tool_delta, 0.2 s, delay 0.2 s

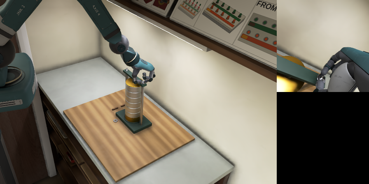R 45 657 1007, 0 100 0, 96 0 29, 9, tips 17 28 107, 18 59 109, 6 45 65. Base. Camera 928, 2 57 82, 100 -3 0

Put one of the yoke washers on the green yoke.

R500500500500500500508t500494501i499508500m500500501 B500500500
